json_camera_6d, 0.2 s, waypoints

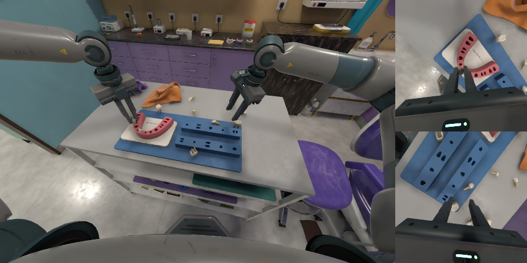R 154 -83 586, -17 53 83, -30 -83 47, 50. L -270 -54 548, 1 64 77, 70 -55 45, 16. Base. Camera 515, 0 -64 -77
{"right": {"position": [0.154, -0.083, 0.586], "rotation": [-0.940, 0.164, -0.301, -0.295, -0.831, 0.471], "gripper": 0.050}, "left": {"position": [-0.270, -0.054, 0.548], "rotation": [-0.710, -0.539, 0.454, 0.705, -0.551, 0.447], "gripper": 0.016}, "base": [0.000, 0.000, 0.000]}

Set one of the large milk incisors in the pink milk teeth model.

{"right": {"position": [0.189, -0.074, 0.601], "rotation": [-0.933, -0.284, 0.221, 0.360, -0.726, 0.585], "gripper": 0.050}, "left": {"position": [-0.271, -0.054, 0.548], "rotation": [-0.717, -0.538, 0.445, 0.698, -0.554, 0.454], "gripper": 0.000}, "base": [0.000, 0.000, 0.000]}
